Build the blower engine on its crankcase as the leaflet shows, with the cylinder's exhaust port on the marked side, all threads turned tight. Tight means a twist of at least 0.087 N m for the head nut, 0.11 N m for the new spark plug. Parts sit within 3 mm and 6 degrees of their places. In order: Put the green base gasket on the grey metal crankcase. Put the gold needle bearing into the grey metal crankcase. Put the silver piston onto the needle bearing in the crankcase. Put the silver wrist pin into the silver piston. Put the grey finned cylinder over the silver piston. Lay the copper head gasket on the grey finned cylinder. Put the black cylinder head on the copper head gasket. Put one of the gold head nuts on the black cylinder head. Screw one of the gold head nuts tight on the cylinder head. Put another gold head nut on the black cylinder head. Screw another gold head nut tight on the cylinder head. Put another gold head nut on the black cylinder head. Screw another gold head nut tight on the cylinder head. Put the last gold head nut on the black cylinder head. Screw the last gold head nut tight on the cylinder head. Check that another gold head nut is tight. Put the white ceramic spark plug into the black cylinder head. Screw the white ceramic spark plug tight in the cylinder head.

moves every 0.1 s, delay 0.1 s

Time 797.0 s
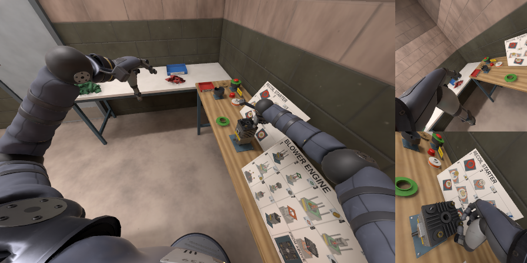C546 R583633387500600500562500578007t517532606i518562608m507544568r490540561l478540555e594577291 L453560365517588544469547417096t515513623i524394624m506394626r490460566l478461560e382579293

Rm499500504r500500502
Rl501499503
R500500500500496500500i500499500r500500502l500500502
R500500500500492500500m500500501r500500502
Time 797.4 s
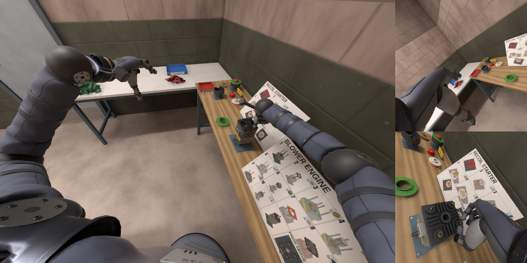C546 R583633387500600500562500578007t518532606i518563608m506544573r490540564l479539558e594577291 L453560365517588544469547417096t515513623i524394624m506394626r490460566l478461560e382579293

R500500499500487500500
R500500500500482500500
R500500500500479500500
R500499501500477500500
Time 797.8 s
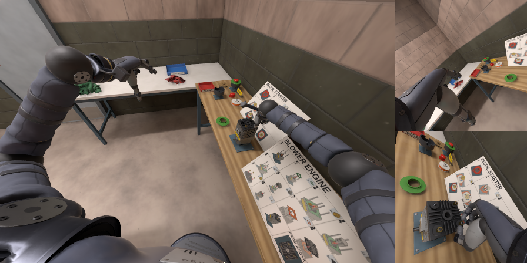C546 R583633387500600500546500589007t518532606i518562608m506543574r490540566l479539559e597577288 L453560365517588544469547417096t515513623i524394624m506394626r490460566l478461560e382579293

R500499501500476501500e510497495
R500500501500476501500
R500500500500476500500
R500500500500476500500
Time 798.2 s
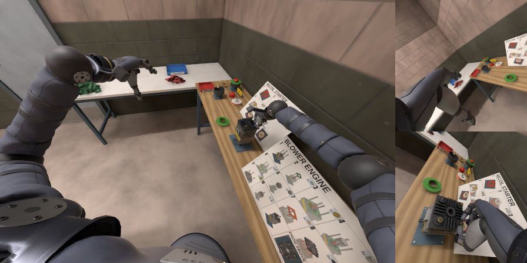C546 R583633388500600500512500599006t518532606i518562608m506543574r490540566l479539559e601577286 L453560365517588544469547417096t515513623i524394624m506394626r490460566l478461560e382579293

R500500500500476500500
R499500500500476500500
R499500501500478500500
R500500500500481500500
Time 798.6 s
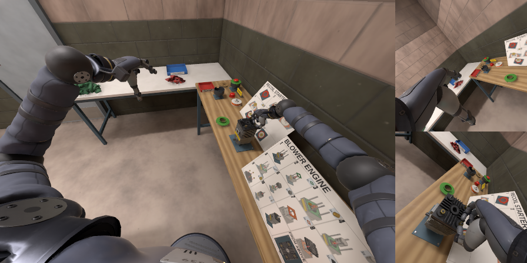C546 R583633388500600500476500597006t518532606i518562608m506543574r490540566l479539559e600578286 L453560365517588544469547417096t515513623i524394624m506394626r490460566l478461560e382579293

R500500500500485500500
R500501500500489500500
R500500500
hold
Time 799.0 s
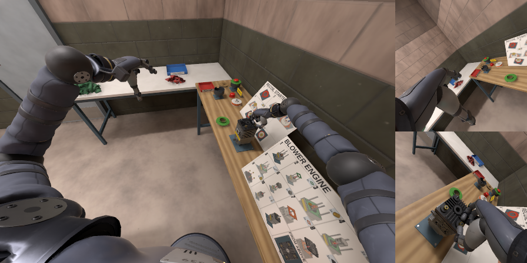C546 R583633388500600500454500589006t518532606i518562608m506543574r490540566l479539559e596578289 L453560365517588544469547417096t515513623i524394624m506394626r490460566l478461560e382579293

hold
hold
Rt500505500i501495500
hold
Ri501495500
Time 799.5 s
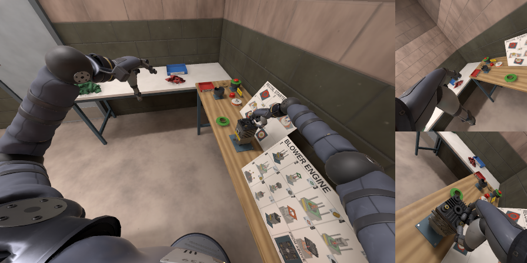C546 R583633388500600500453500588005t518532606i518562608m506543574r490540566l479539559e595578289 L453560365517588544469547417096t515513623i524394624m506394626r490460566l478461560e382579293

Rt499498500i500495500
Ri500497500
Rt500504497i501494497m500500499r500500499l500500499
Rt501512493i502489492m500500497r500500497l500500498
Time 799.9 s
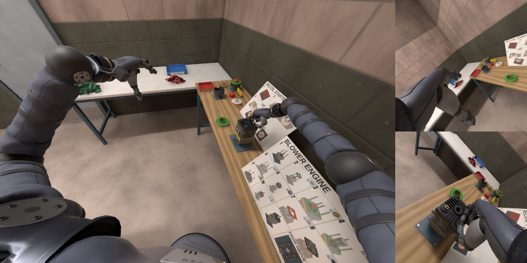C546 R583633388500600500453500588002t517533607i518557609m506543574r490540566l479539559e596578289 L453560365517588544469547417096t515513623i524394624m506394626r490460566l478461560e382579294

Rt502515491i503487490l501500497
Rt502514492i503487491m500500497r500500497
Rt501512494i502488493m500500497r500500497l501501497
Rt501508497i502492496m500500497
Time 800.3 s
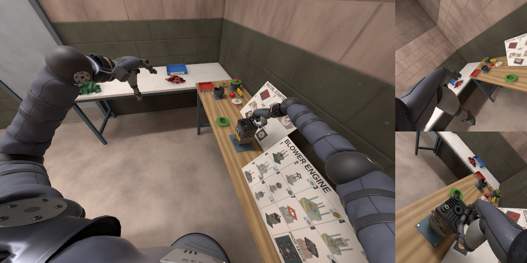C546 R583633388500600500453500588000t517535606i519556608m506544571r491540563l479539557e595578289 L453560365517588544469547417096t515513623i524394624m506394626r490460566l478461560e382579293

Rt501509496i501491495m500500497r500500497l500500498
R499500499500501500500t502510495i500490494m500500497r500500497l500500498
R500500499500505500500m500500497l500500498
R500500499500510500500t502511494i500489493m500500497r499501498l500501498
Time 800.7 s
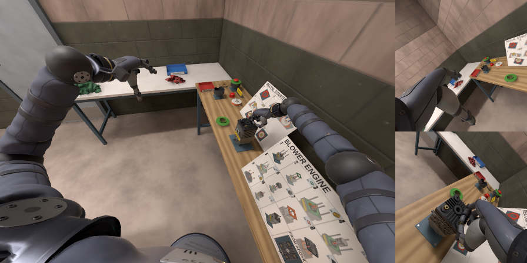C546 R583633388500600500454500589000t517535606i521555608m506544567r491540559l479540554e596578289 L453560365517588544469547417096t515513623i524394624m506394626r490460566l478461560e382579293

R499500499500514500500t503513493i496489492m500500497
R499500499500516500500t504514492i496488491m500501498r499501499l500501499
R501500500500517500500i500486490r500501499l500501499e509495495
R501500500500515500500m500501499
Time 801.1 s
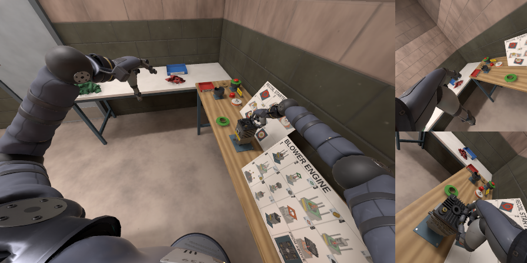C546 R583633388500600500472500596000t516536606i519556608m506544564r490541557l479541552e600578287 L453560365517588544469547417096t515513623i524394624m506394626r490460566l478461560e382579294

R501500500500511500500t504515491i502484489r500501499l500501499
R501500499500508500500r500501499
R501500499500507500500t504514492i502486490
R501500499500507500500t503511494i501488492r500501499
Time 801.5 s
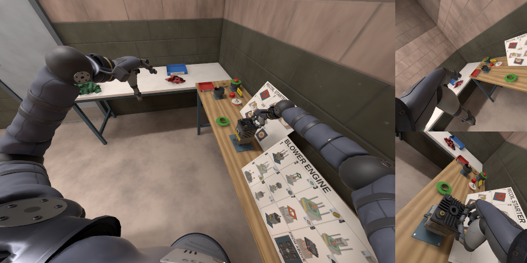C546 R583633388500600501490499599000t517535606i520556608m506545563r490542556l478542551e602577286 L453560365517588544469547417096t515513623i524394624m506394626r490460566l478461560e382579293

R501500499500507500500t503511495i501489493
R500500499500507500500t503508496i501491494
R499500499500506500500t503510495i498489493
R499500500500506500500t504512494i496488492
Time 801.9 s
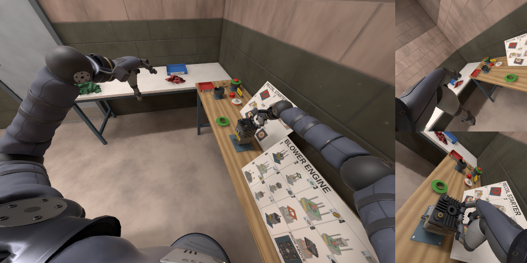C546 R583633388500600501500499600000t517536606i526554608m506545563r490543555l478542551e602577285 L453560365517588544469547417096t515513623i524394624m506394626r490460566l478461560e382579293

R501500499500507500500t503513493i501485490
R500500499500507500500t502515492
R500500499500507500500t502515491
R500500499500507500500t502516490i503483488
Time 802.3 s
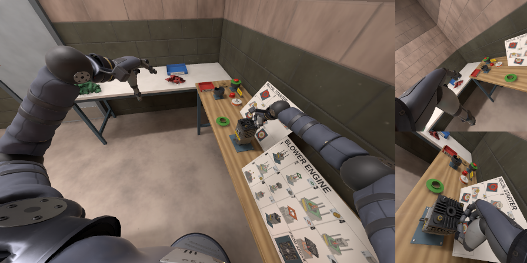C546 R583633388500600501511499599000t519536606i519556608m506545563r490543555l478542551e602577286 L453560365517588544469547417096t515513623i524394624m506394626r490460566l478461560e382579293

R500500499500507500500t502517490
R500500499500506500500i503482487
R500500499500506500500
R500500499500507500500
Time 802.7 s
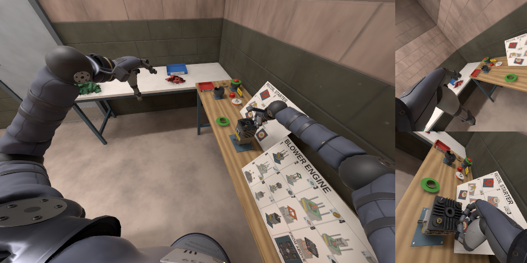C546 R584633387500600501521499598000t519536606i519556609m506545563r490543555l478542551e601577286 L453560365517588544469547417096t515513623i524394624m506394626r490460566l478461560e382579293

R500500499500507500500
R500500499500507500500
R500500499500507500500
R500500499500505500500
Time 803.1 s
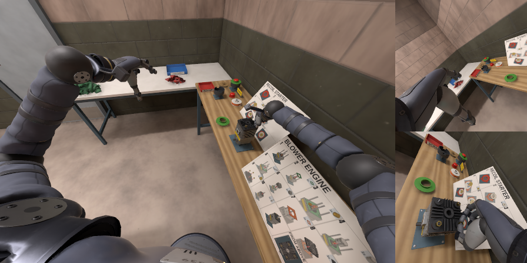C546 R583633387500600501531499595000t519536606i519556609m506545563r490543555l478542551e600577287 L453560365517588544469547417096t515513623i524394624m506394626r490460566l478461560e382579293

hold
R500500499500501500500
hold
hold
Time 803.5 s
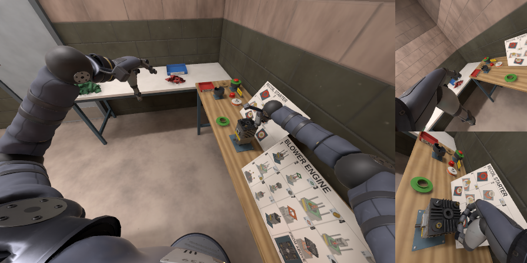C546 R583633387500600501536499593000t519536606i519556609m506545563r490543555l478542551e600577287 L453560365517588544469547417096t515513623i524394624m506394626r490460566l478461560e382579293

Rt501510495i501489493
Rt500501500i500499500
Rt500499500i500501500
Rt500497500i500503500
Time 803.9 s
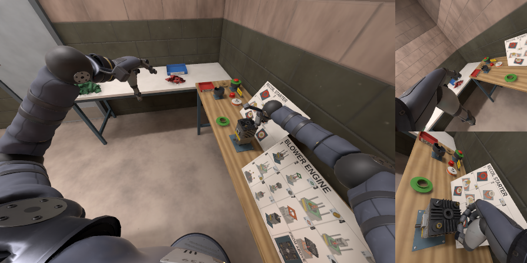C546 R583633387500600501536499593000t519536606i518556609m506545563r490543555l478542551e600577287 L453560365517588544469547417096t515513623i524394624m506394626r490460566l478461560e382579293

Rt500495501i500504499
Rt500496500
Rt500499500i500503500m500500501r500500501
Rm500499505r500499502l500499501
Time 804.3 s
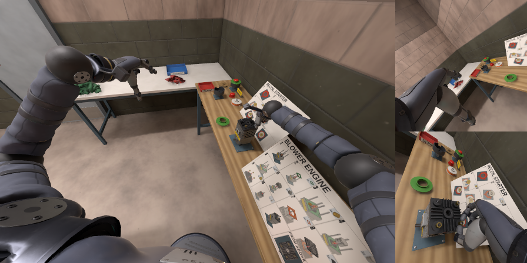C546 R583633387500600501536500593006t519531607i519560608m506545563r490543555l478542551e600577287 L453560365517588544469547417096t515513623i524394624m506394626r490460566l478461560e382579293

Rt499501500m500498507r500498506l501498505
Rm500498508r500499504l500498504
Ri499500499m500500506r500499506l501498506
Rm500501504r500499505
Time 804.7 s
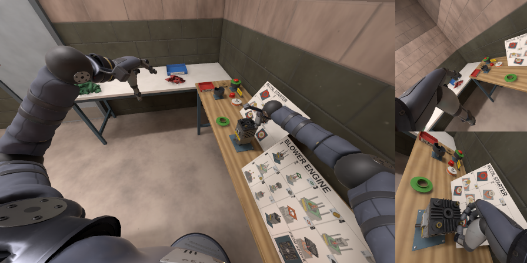C546 R583633387500600501536499593006t518532606i519562608m506543569r490541560l478540554e600577287 L453560365517588544469547417096t515513623i524394624m506394626r490460566l478461560e382579293

Rr500499505l501500504
Rt500505500i501495500m500500502l500500502
R500500500500499500500
Rm500500501
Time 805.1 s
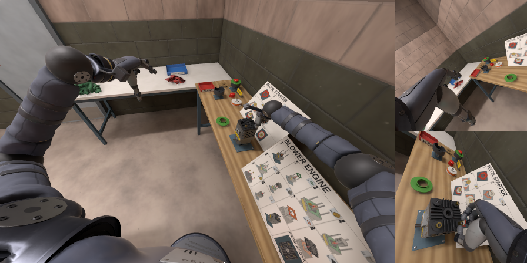C546 R583633387500600501536499593005t518533606i518562608m506543573r490540566l479539559e600577287 L453560365517588544469547417096t515513623i524394624m506394626r490460566l478461560e382579293

Rt500497500i500495500
Rt501503497i501495497m500500499r500500499
Rt501510494i502489493m500500497r500500497l501501498
R500500499500502500500t502517490i504484489
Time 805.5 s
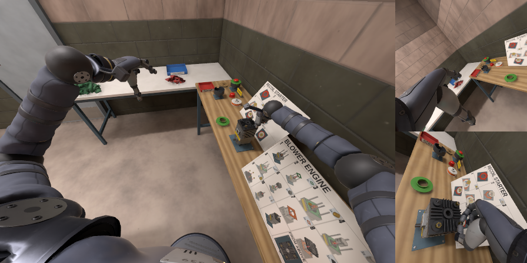C546 R583633387500600501535499594000t518535606i519556608m506543574r490540565l478539559e600577287 L453560365517588544469547417096t515513623i524394624m506394626r490460566l478461560e382579293

R500499499500508500500i503485490m500500497r500500497l501501497e497495504
R500500499500514500500t502517490i504483489m500500497r500500497
R500500499500516500500m500500497r500500497l500500498
R500500499500515500500m500500497r500500497l500500498
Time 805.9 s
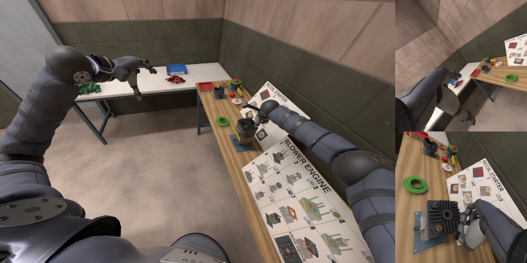C546 R583633387500600501548499587000t518536606i519557608m506543570r490540562l479540556e598576289 L453560365517588544469547417096t515513623i524394624m506394626r490460566l478461560e382579293

R500500499500511500500m500500497r500500497l500500498
R500500499500508500500
R500500499500507500500m500500497r500501497l500501498
R500500499500507500500
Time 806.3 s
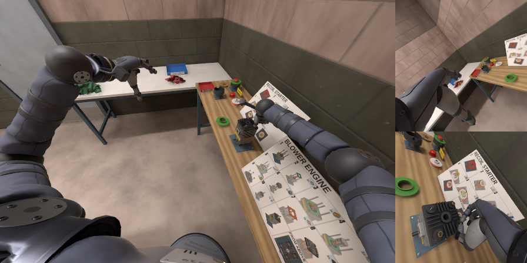C546 R583633387500600501562500578000t518536606i519557608m506543566r490540559l479540554e595576290 L453560365517588544469547417096t515513623i524394624m506394626r490460566l478461560e382579293

R500500499500507500500
R500500499500507500500m500501498r499501499l500501498
R500500499500506500500
R500500499500506500500
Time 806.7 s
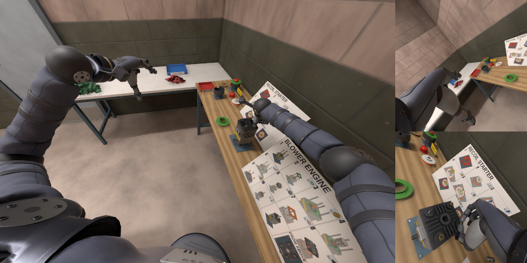C546 R583633387500600501570500571000t518536606i519557608m506544564r490541557l478541552e592576292 L453560365517588544469547417096t515513623i524394624m506394626r490460566l478461560e382579293

R500500499500507500500m500501499r500502499
R500500499500507500500
R500500499500507500500
R500500499500507499500
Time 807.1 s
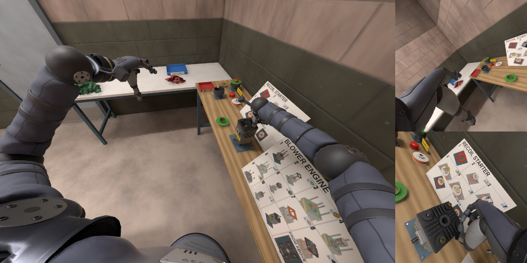C546 R583633387500600501577500564000t518536606i519557608m506545562r490543556l478542551e589576293 L453560365517588544469547417096t515513623i524394624m506394626r490460566l478461560e382579293

R500500498500507499500
R500500498500507500500
R500500499500507500500
R500500499500506500500
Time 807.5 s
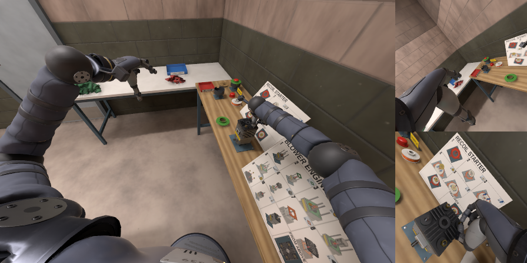C546 R583633387500600501583499555000t518536606i519556608m506545562r490543556l478542551e586575294 L453560365517588544469547417096t515513623i524394624m506394626r490460566l478461560e382579293

R500500498500506500500
R500500498500507500500
R500500498500507500500
R500500498500506500500
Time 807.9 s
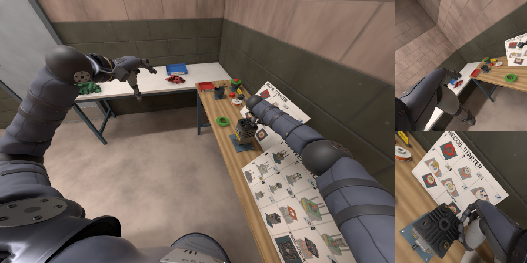C546 R583633387500600500588499547000t518536606i518557608m506545562r490543556l478542551e582575296 L453560365517588544469547417096t515513623i524394624m506394626r490460566l478461560e382579293

hold
hold
R500499499
hold
hold
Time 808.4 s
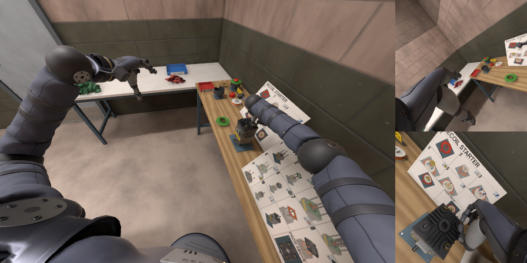C546 R583633387501600500590499543000t518536606i518556608m506545562r490543556l478542551e579575297 L453560365517588544469547417096t515513623i524394624m506394626r490460566l478461560e382579293

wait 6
Rt501509495i502491495
Rt500499500i500499500
Rt500498500i500501500
Rt500496501i499503500
Rt500496500i500504499
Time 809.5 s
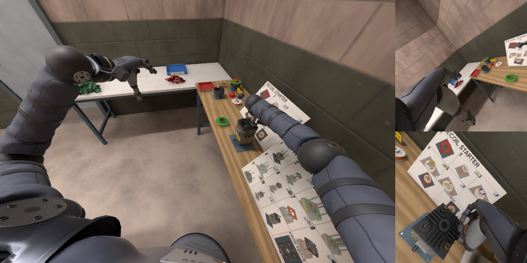C546 R583633387501600500590499543001t518535606i518557608m506545562r490543556l478542551e579575297 L453560365517588544469547417096t515513623i524394624m506394626r490460566l478461560e382579293

R500500500
Rt500500499i500503500m500499502r500499502l500499501
Rt500501500m500499507r500498504l500498504
Rm500499508r500497505l500499503
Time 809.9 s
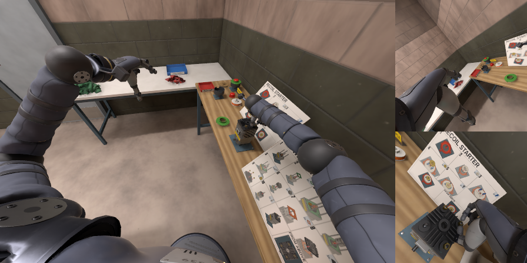C546 R583633387501600500590499543007t518531606i518561608m506545563r490543556l478542551e579575297 L453560365517588544469547417096t515513623i524394624m506394626r490460566l478461560e382579294

Rt500500501m500499507r500499506l501499505
Rm500500505
Rm500500504r500500504l500500503
Rl500500502
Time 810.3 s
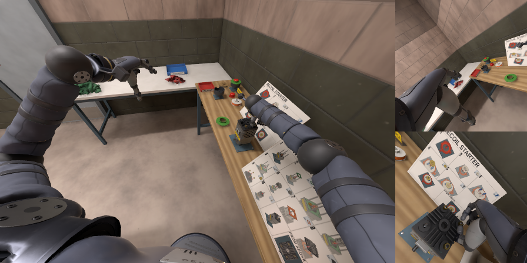C546 R583633387501600500590499543006t518532607i518562608m506543572r490541563l479540556e579575297 L453560365517588544469547417096t515513623i524394624m506394626r490460566l478461560e382579294

R500500500500498500500r500500502l500500502
R500500500500493500500r500500502
R500500499500487500500
R501500500500483501500
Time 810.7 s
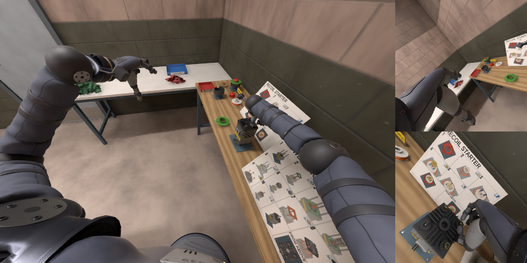C546 R583633387501600500588499548006t518532607i518562608m506544574r490541565l478540559e581575296 L453560365517588544469547417096t515513623i524394624m506394626r490460566l478461560e382579293

R501500500500479501500l501499501
R500500500500476500500
R500500500500475500500
R500500501500475500500
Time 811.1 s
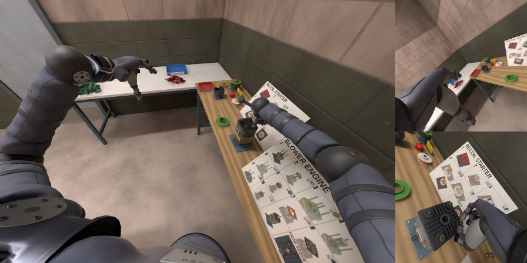C546 R583633387500600500569500572006t518532607i518562608m506544574r490540566l479539560e591577292 L453560365517588544469547417096t515513623i524394624m506394626r490460566l478461560e382579293

R500500501500475500500e518498490
R500500500500475501500
R501500500500476501500
R500500500500478500500
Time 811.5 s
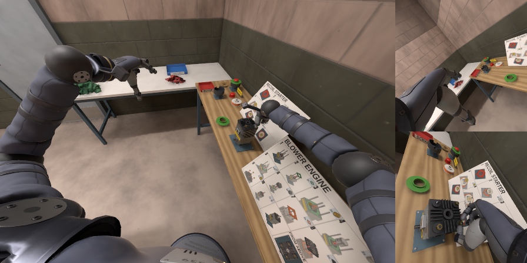C546 R583633387500600500537500593006t518532607i518562608m506544574r490540566l479539560e599576288 L453559365517588544469547417096t515513623i524394624m506394626r490460566l478461560e382579294

R500500501500483500500
R500500501500488500500
R500500500500492500500
hold
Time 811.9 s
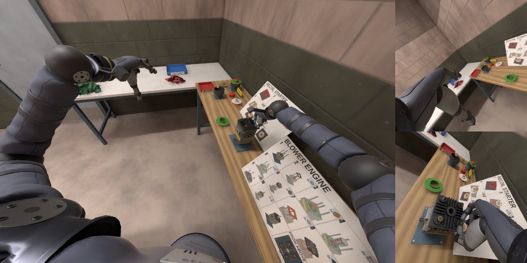C546 R583633388500600500511500599006t518532607i518562608m506544574r490540566l479539560e601577286 L453559365517588544469547417096t515513623i524394624m506394626r490460566l478461560e382579294

hold
hold
Rt500505500i500495500
hold
Ri500495500
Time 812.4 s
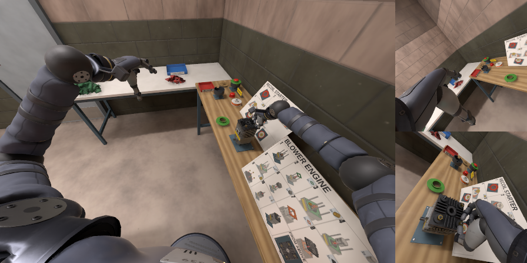C546 R583633388500600500508500600005t518533607i518562608m506544574r490540566l479539560e602577286 L453559365517588544469547417096t515513623i524394624m506394626r490460566l478461560e382579294

R500499500t500497500i501495500
Rt501500498i501497498r500500499
Rt501508494i502491494m500500498r500500497l500500498
Rt502516490i503485489m500500497l500500497
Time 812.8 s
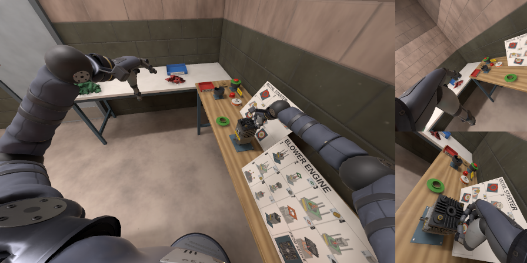C546 R583633388500600500508500600002t518534607i519557609m506544574r490540566l479539560e602577286 L453559365517588544469547417096t515513623i524394624m506394626r490460566l478461560e382579294

Rt502516491i503485490m500500497r500500497l501500497
Rt502517490i504483489m500500497r500500497l501501497
Rm500500497r500500497
Ri504483489m500500497r500500497l500500498
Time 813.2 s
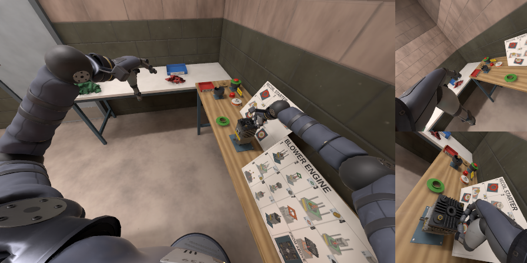C546 R583633388500600500508500600000t518536606i519556608m506544571r490540563l479539556e602577286 L453559365517588544469547417096t515513623i524394624m506394626r490460566l478461560e382579294

Rm500500497r500500497l500500498
R500500499500503500500
R500500499500509500500m500500497r500501497l500501498
R500500499500514500500
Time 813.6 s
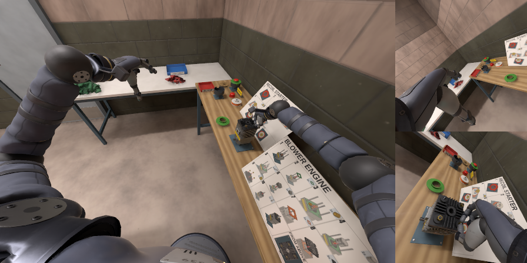C546 R583633388500600500510500600000t518536606i518556608m507544567r490540559l479540554e602577286 L453559365517588544469547417096t515513623i524394624m506394626r490460566l478461560e382579293

R500500499500517500500i504483488m500500497l500501498
R500500499500517500500m500501498r499501498
R500500498500517500500
R500500498500517500500e493496505
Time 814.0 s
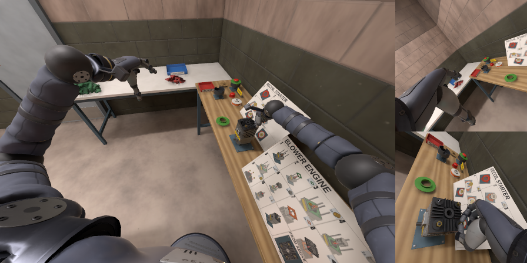C546 R583633388500600500533500595000t517536606i519556608m507544564r490541557l479541552e600577287 L453559365517588544469547417096t515513623i524394624m506394626r490460566l478461560e382579293

R500500498500517500500m500501499r500502499l500501500
R500500498500515500500
R500500498500511500500
R500500498500508500500
